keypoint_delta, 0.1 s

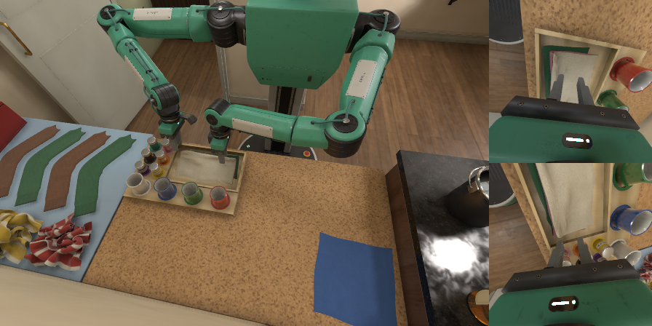R -285 718 534, -5 98 -22, -19 -22 -96, 28. L -103 736 485, -3 99 -16, -18 -16 -97, 28. Base. Camera 817, -2 85 53, 100 3 0

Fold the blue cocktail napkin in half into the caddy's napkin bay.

R489483479505499523505509522 L493502481500504511500500512 B500500500
